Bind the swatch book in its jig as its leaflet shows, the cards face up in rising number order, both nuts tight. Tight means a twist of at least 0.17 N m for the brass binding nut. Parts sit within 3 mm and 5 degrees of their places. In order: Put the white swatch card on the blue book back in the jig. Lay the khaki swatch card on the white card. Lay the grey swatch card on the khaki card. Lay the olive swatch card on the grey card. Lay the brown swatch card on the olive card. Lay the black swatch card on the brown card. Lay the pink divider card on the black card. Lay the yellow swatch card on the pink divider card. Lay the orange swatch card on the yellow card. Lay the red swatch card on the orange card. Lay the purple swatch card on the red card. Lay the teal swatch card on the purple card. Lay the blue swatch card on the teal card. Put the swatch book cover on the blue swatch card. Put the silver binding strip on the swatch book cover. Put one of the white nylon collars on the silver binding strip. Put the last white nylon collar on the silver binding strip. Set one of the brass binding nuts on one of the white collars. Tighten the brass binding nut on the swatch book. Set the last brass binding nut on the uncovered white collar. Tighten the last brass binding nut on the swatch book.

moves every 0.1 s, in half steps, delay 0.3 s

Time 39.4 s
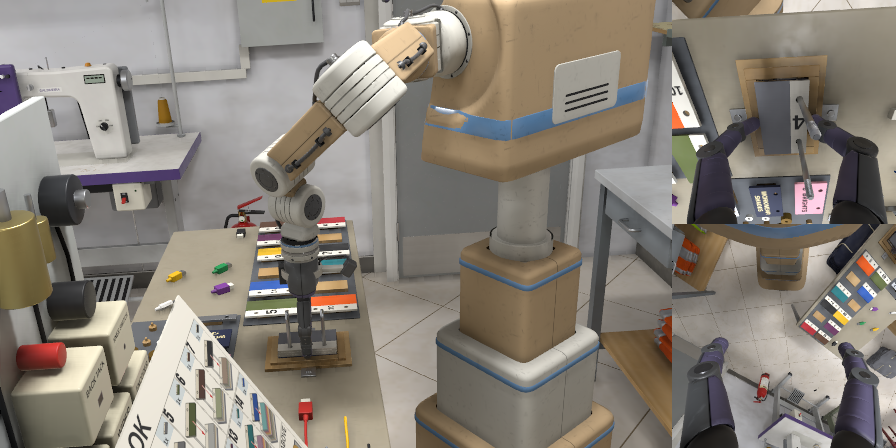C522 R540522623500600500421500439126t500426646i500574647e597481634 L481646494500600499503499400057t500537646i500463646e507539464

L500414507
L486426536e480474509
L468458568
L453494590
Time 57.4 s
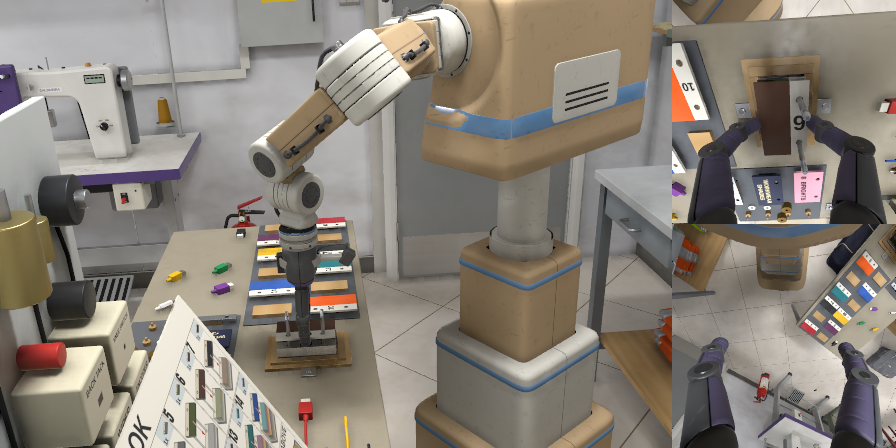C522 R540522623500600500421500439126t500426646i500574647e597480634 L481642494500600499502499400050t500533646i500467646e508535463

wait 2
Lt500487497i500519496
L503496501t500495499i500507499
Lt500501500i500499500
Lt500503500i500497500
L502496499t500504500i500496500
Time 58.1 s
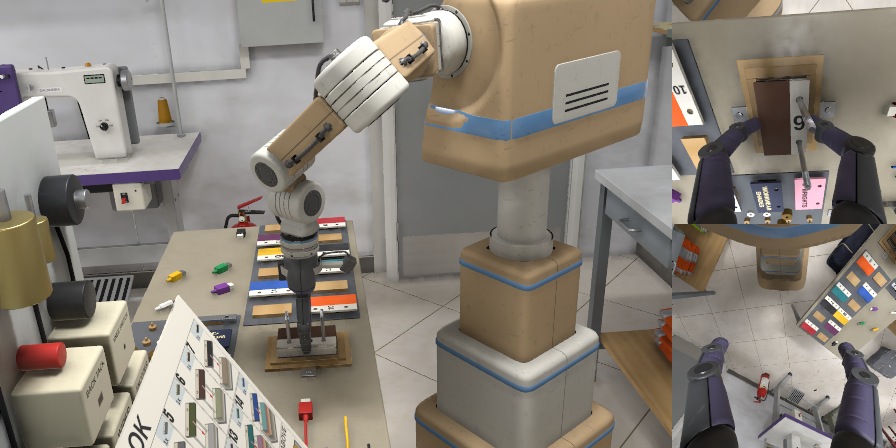C522 R540522623500600500421500439126t500426646i500574647e597481634 L481644494499600499502499400051t500534646i500466646e508537463

L502492499
L503472498
L504450502t500501500
L503422510t500501500
L503410526
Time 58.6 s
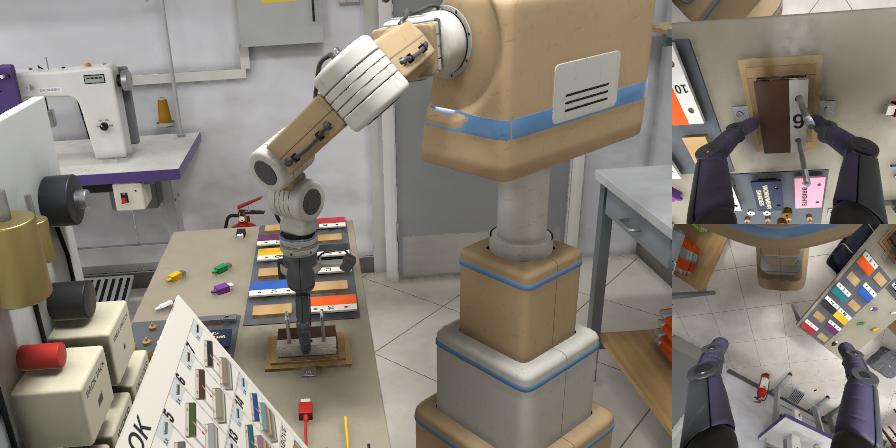C522 R540522623500600500421500439126t500426646i500574647e597481634 L481643494500600499502499400059t500538646i500462646e508537463

L508450565e461486513
L509506603e405528532
L509534622
L509538627502498499500
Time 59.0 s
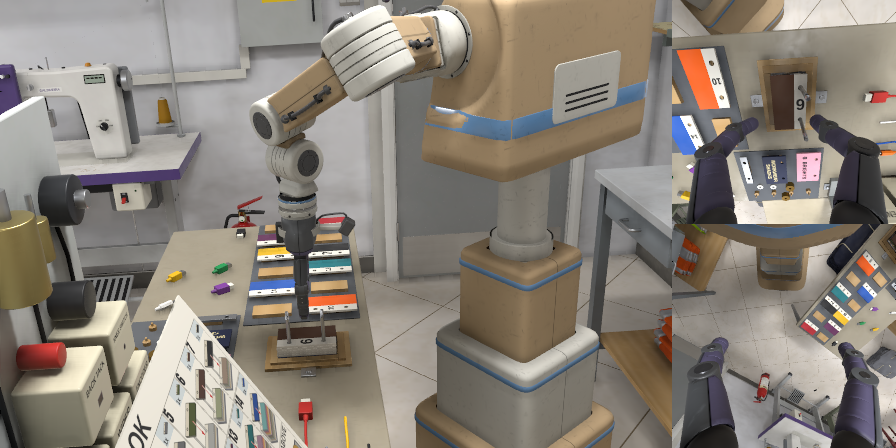C522 R540522623500600500421500439126t500426646i500574647e597481634 L481628498499600499503499400060t500539646i500462646e510528463

L511532626
L516524630
L517512632
L515502633
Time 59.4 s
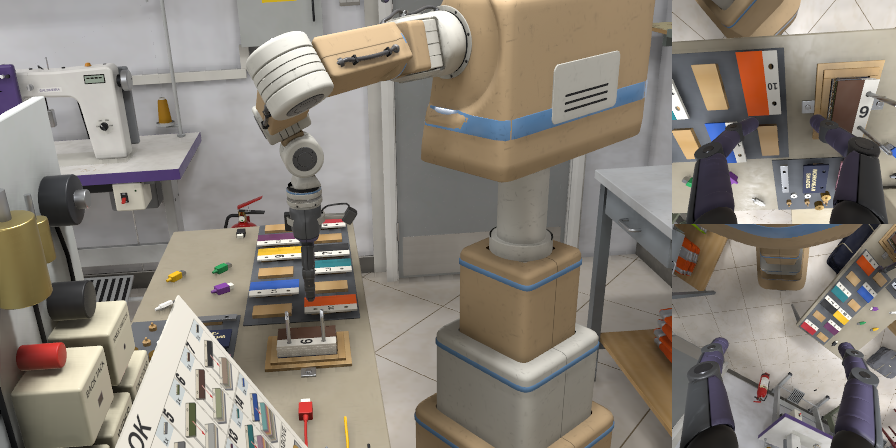C522 R539522623500600500421500439126t500426646i500574647e597481634 L482635523500600499503499400060t500539646i500462646e485535475

L513494634e443518661
L512488632e464504653
L514486631502498499500e482492645
L514492624e499486633
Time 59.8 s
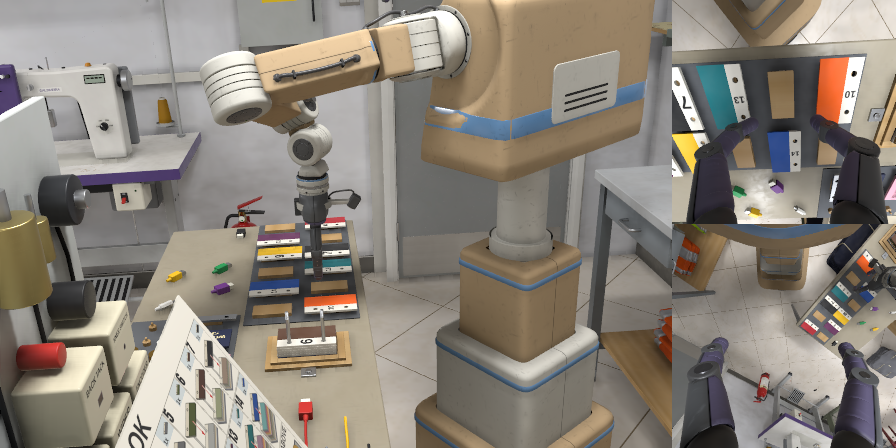C522 R540522623500600500421500439126t500426646i500574647e597481634 L485638551500600500503500400060t500539646i500462646e462545507

L511508607
L509524583
L508528549
L504522523
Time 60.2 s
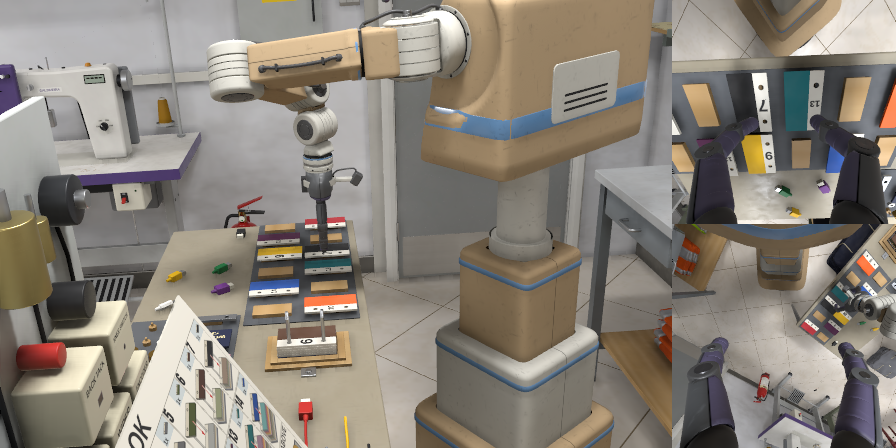C522 R540522623500600500421500439126t500426646i500574647e597481634 L487637579500600500504500400060t500539646i500462646e457544540

L502512508
L503504501
hold
hold
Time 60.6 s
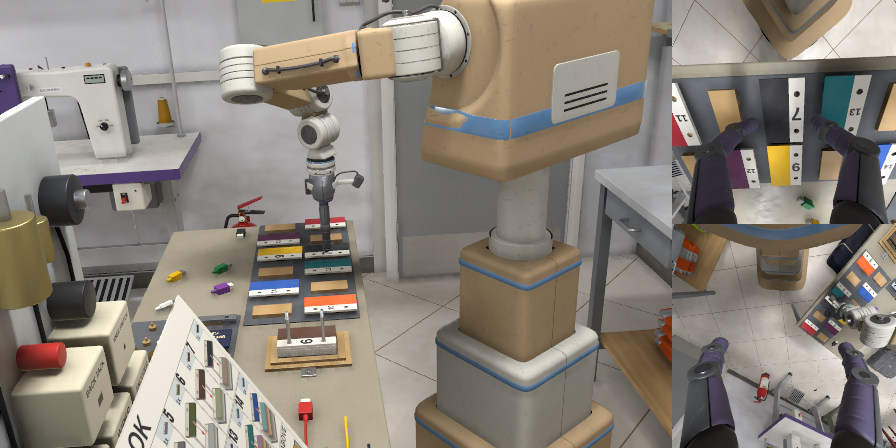C522 R540522623500600500421500439126t500426646i500574647e597481633 L488643588500600500504500400060t500539646i500462646e460547551

hold
hold
L502506499
L502516499
L503520498501500502500
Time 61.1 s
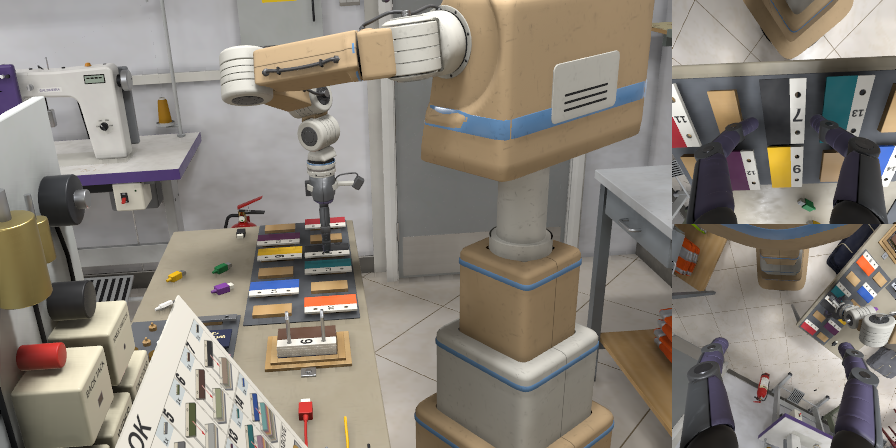C522 R540522623500600500421500439126t500426646i500574647e597481633 L488643588500600500504500400060t500539646i500462646e460548551

L503516498
L503508501
L503504501
hold
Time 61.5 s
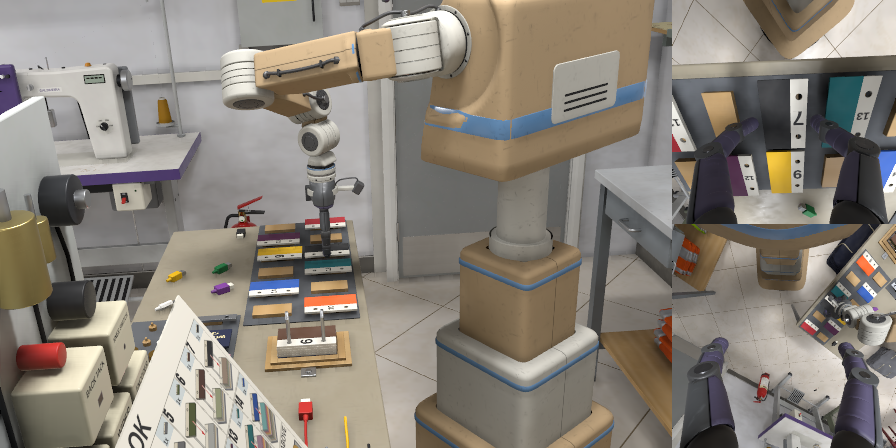C522 R540522623500600500421500439126t500426646i500574647e597481633 L488646588500600500504500400060t500539646i500462646e460550552

hold
hold
L503498498t500495500i500505500
L503500498497500499500
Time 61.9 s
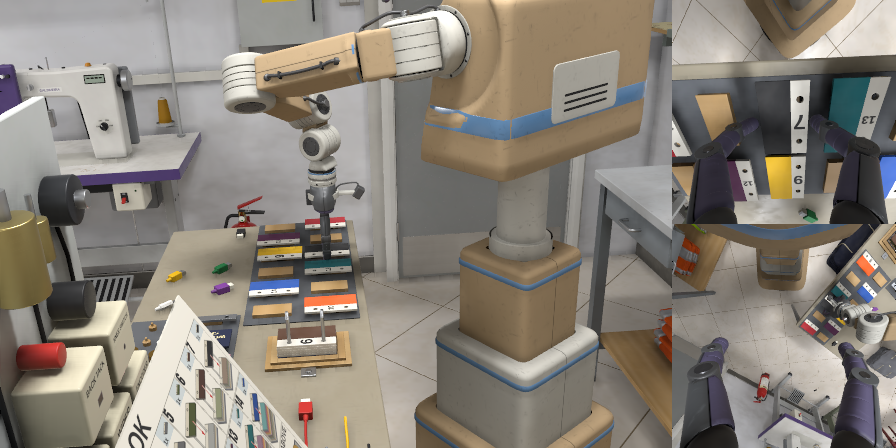C522 R540522623500600500421500439126t500426646i500574647e597481633 L488648588500600501504501400060t500539646i500462646e461551552

Lt500495500
Lt500499500i500501500
Lt500494499i500510499
L503492501t500487497i500519496
L501472497501500502500t500483496i500525494
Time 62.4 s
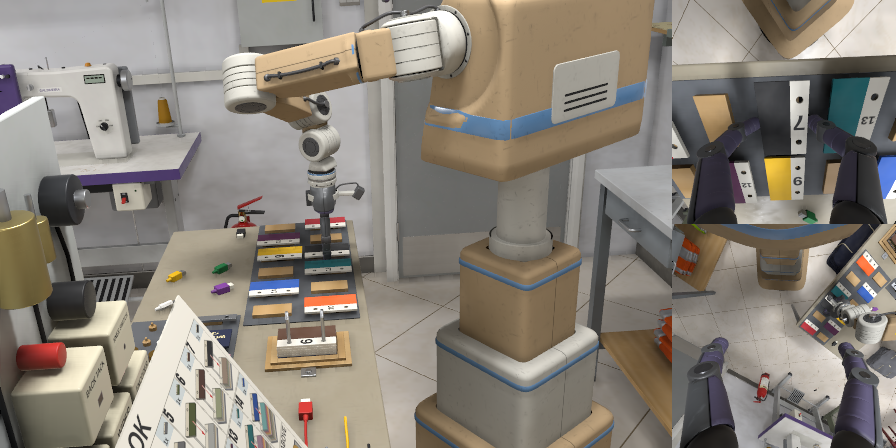C522 R540522623500600500421500439126t500426646i500574647e597481633 L488649588500600499504499400054t500535646i500465646e461551552

L494450490
L475444466t500482496i500525493
L452450438500500500500e482458418
L432472415
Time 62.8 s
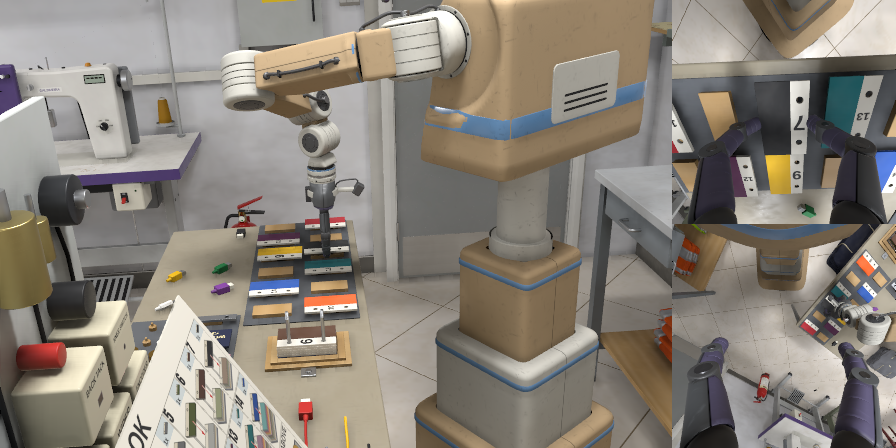C522 R539522623500600500421500439126t500426646i500574647e597481633 L487645588499600500504500400050t500534646i500467646e460550552

L424496405
L421506400
L424504398
L432500391
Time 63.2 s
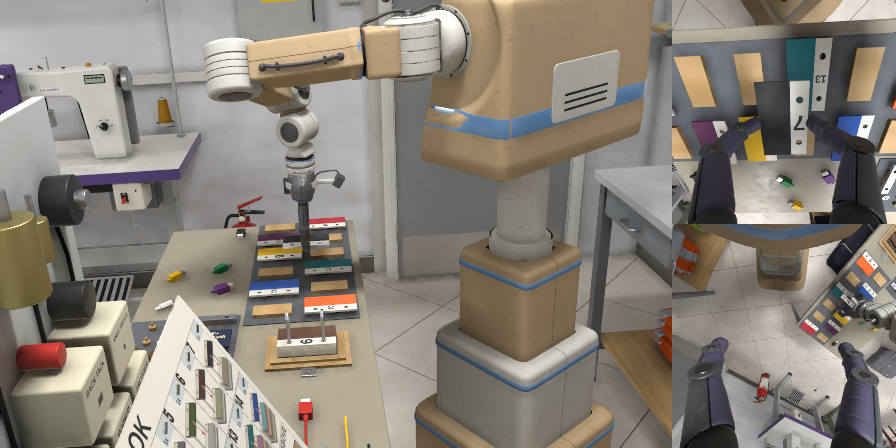C522 R540522623500600500421500439126t500426646i500574647e597481633 L475637574500600501504501400050t500533646i500467646e457542534

L447494385
L478482383
L512470382
L553460400
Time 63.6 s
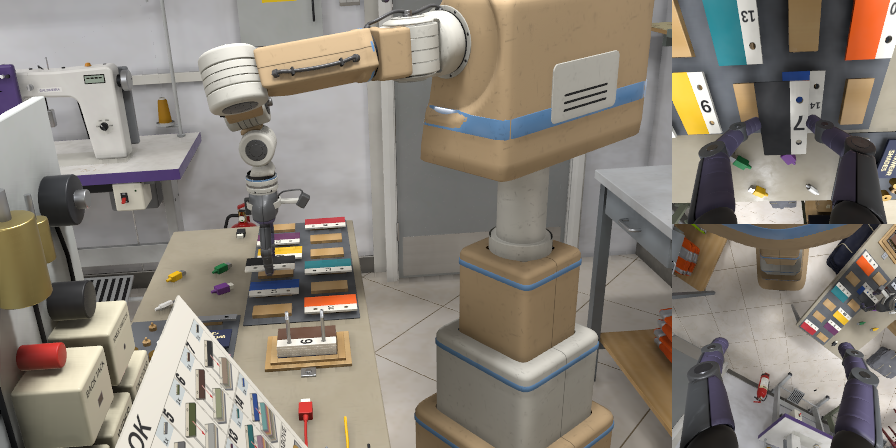C522 R539522623500600500421500439126t500426646i500574647e597481634 L460639551500600500504500400050t500533646i500467646e461541508

L583454419
Re493504500 L596452423e583470424
L592456419e592442432
L567466401499502498500e608430439
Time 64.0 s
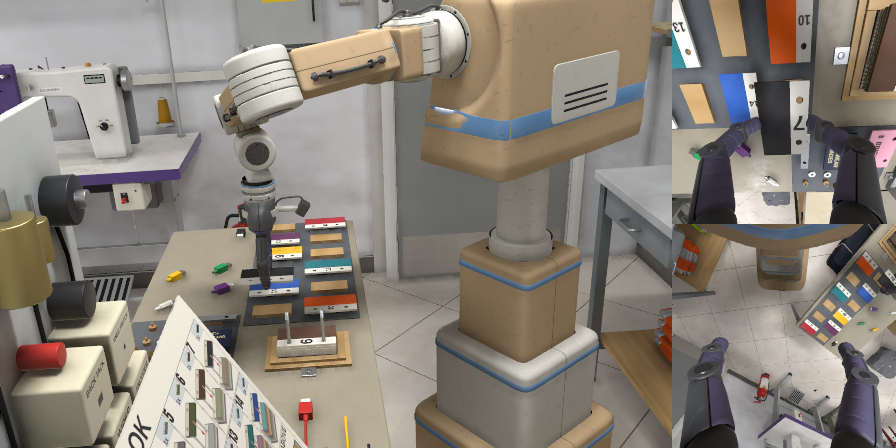C522 R540522623500600500421500439126t500426646i500574647e597481634 L464632528499600501504501400050t500533646i500467646e475539484

L538480390e619448447
L517496398499500498500e597476464
L504508419e562494480
L500514452
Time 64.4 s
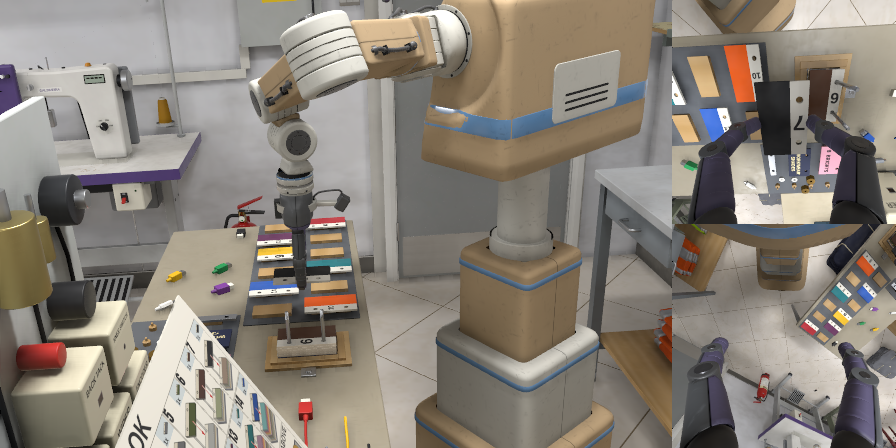C522 R540522623500600500421500439126t500426646i500574647e597481634 L480625509499600500503500400050t500533646i500467646e497529468

L500516477
hold
L503502501
L503498501
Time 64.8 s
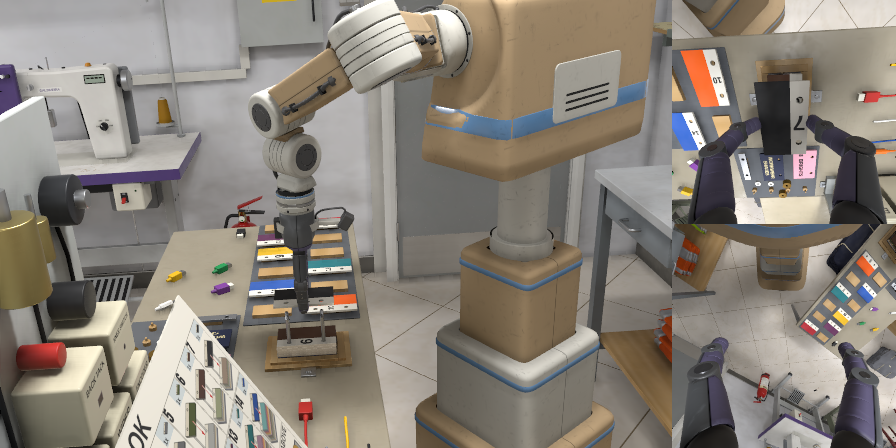C522 R540522623500600500421500439126t500426646i500574647e597481634 L481627494500600500503500400050t500533646i500467646e512526463

hold
hold
hold
L503500501
hold
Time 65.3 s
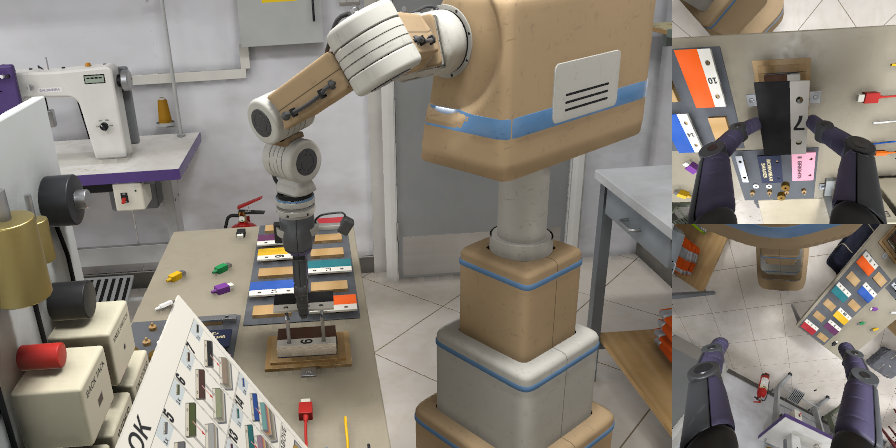C522 R540522623500600500421500439126t500426646i500574647e597481634 L481628493500600500503500400050t500533646i500467646e512527463

L503502501
L503504501
L503504501
L503506501
L502514499
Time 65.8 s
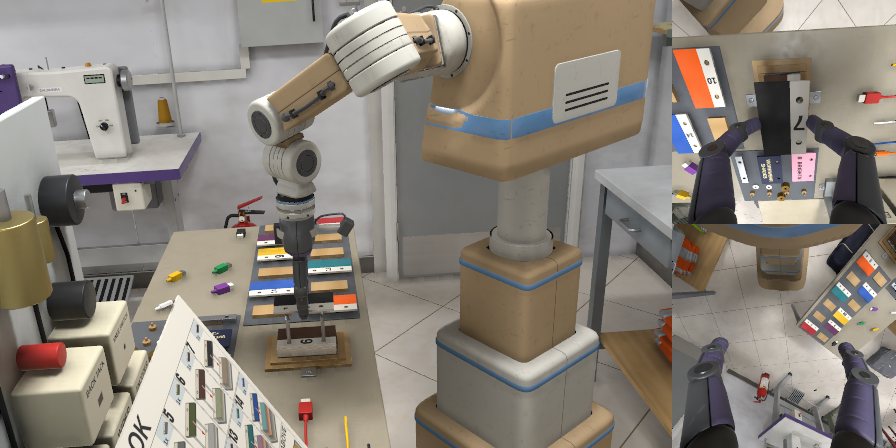C522 R540522623500600500421500439126t500426646i500574647e597481634 L481629494500600500503500400050t500533646i500467646e512527463

L503524498
L504540500
L504550500e487536501
L502544499
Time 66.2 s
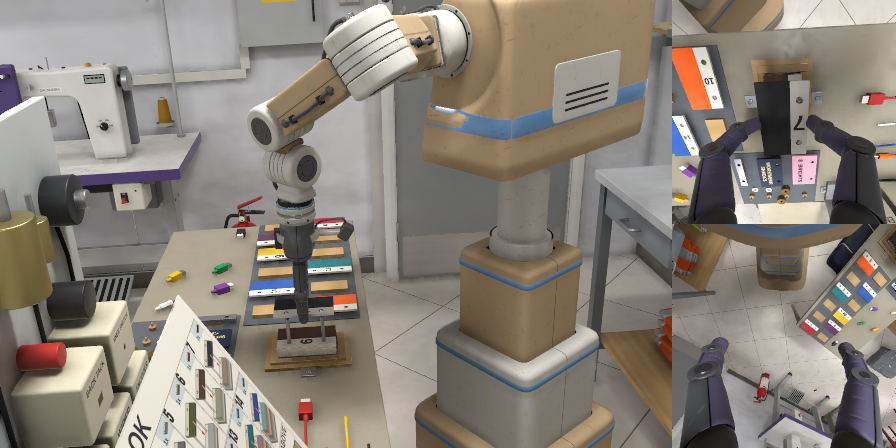C522 R540522623500600500421500439126t500426646i500574647e597481634 L481631494500600500503500400050t500533646i500467646e511528463

L502530499
L503514501
hold
hold
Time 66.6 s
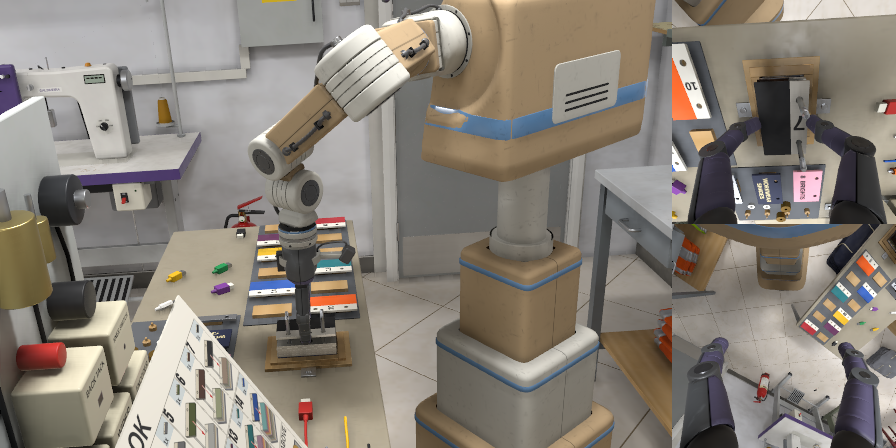C522 R540522623500600500421500439126t500426646i500574647e597481634 L481641493500600500503500400050t500533646i500467646e508535463

L503496501501500502500
hold
hold
Lt500487497i500520495
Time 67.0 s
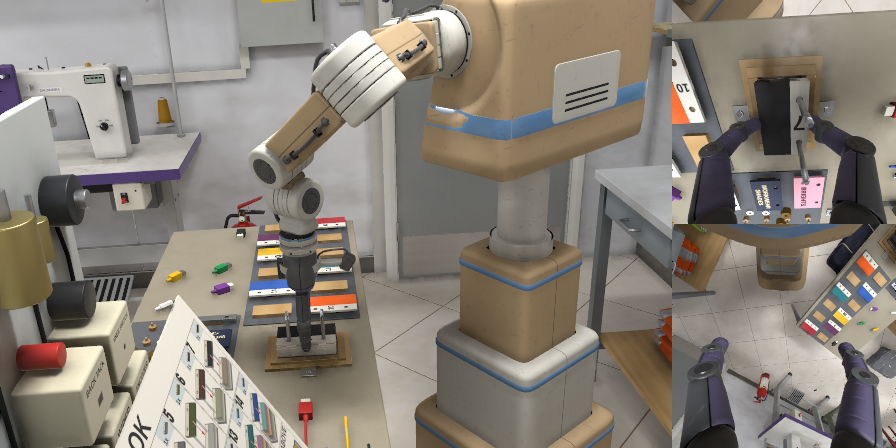C522 R540522623500600500421500439126t500426646i500574647e597481634 L481643494500600500503500400050t500533646i500467646e507536464

Lt500496499i500507499
Lt500501500i500499500
L503496498t500503500i500497500
Lt500504500i500496500
L503492501
L503474501
L502454499
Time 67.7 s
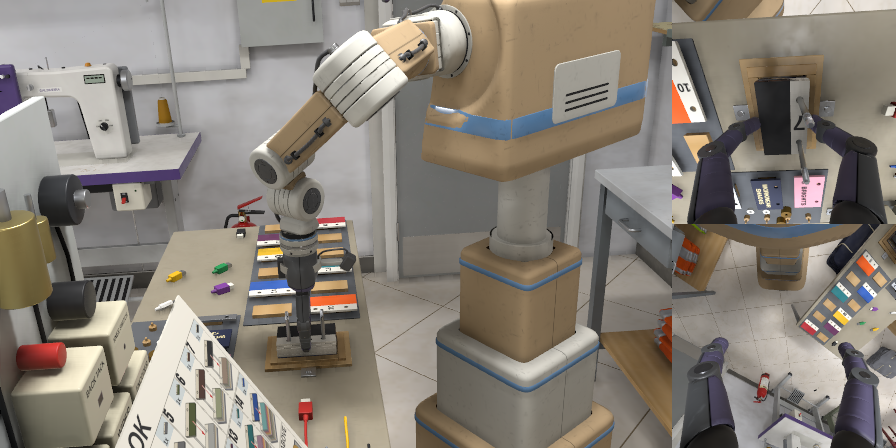C522 R540522623500600500421500439126t500426646i500574647e597481634 L481643494500600500503500400054t500536646i500465646e508536463

L496428498
L480414493e513460502
L443442482
L406486474
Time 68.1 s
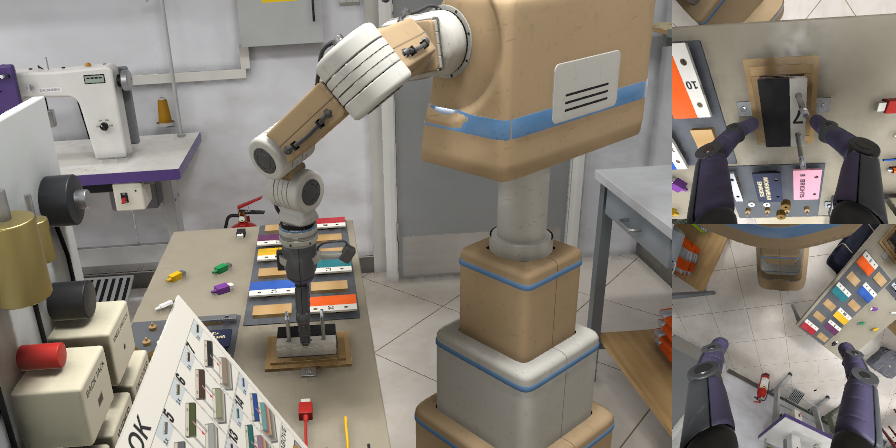C522 R540522623500600500421500439126t500426646i500574647e597481634 L481638494499600500503500400059t500538646i500462646e509532463

L384514468
L383526466500498500500
L394534469
L401540472
